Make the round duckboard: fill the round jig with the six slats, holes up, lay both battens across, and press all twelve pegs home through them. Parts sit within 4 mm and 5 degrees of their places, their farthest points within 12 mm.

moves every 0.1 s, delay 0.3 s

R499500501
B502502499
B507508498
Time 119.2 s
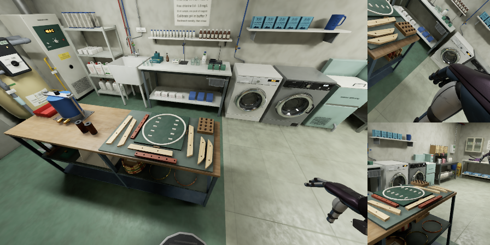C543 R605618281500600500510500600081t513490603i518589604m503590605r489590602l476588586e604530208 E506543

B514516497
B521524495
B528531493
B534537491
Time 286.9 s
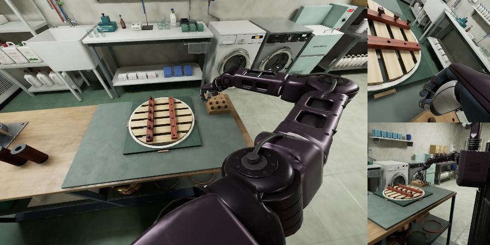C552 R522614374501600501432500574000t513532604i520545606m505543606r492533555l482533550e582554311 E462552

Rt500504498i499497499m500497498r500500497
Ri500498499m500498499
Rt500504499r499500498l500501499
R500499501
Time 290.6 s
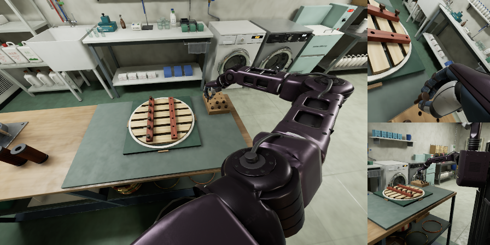C552 R528614381500600501437500578010t512529604i520552605m504550604r492534550l482533545e581555312 E462552

R459500454499486501500
R459500454499486500500
R459500455499486500500
R460500455499486500500r500501499l500501499
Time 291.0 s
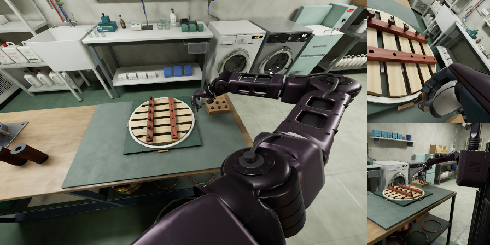C552 R512614363500600500423500564010t512529604i520552605m505551605r492535548l482534544e582553311 E462552

R460500456500486500500
R462501458500487500500
R467502463500489501500
R478504474499492501500e487509510
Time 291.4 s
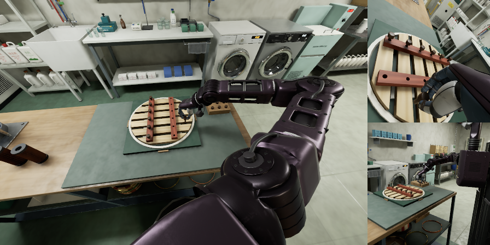C552 R495614344501600500412500547010t512528604i520552605m506551605r492535547l482535543e579557314 E462552

R489505487499496500500
R496504495
R498502498
hold
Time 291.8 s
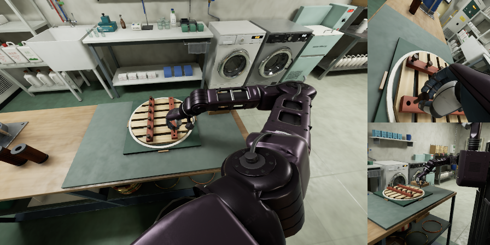C552 R484615331500600500406500535010t512528604i520552605m506551605r492535547l482535543e573564319 E462552

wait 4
R500500500
hold
hold
hold
R500504500t502518493i498489496m499493497r499501500
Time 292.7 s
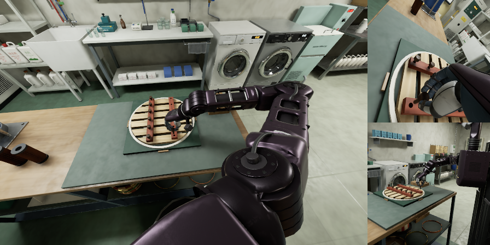C552 R484616331500600500406500534010t512528604i520552605m506551605r492535547l482535543e572564320 E462552

R501507500t503519492i498488496m499492497
R501508499
R500508499
R499508499
R499508499
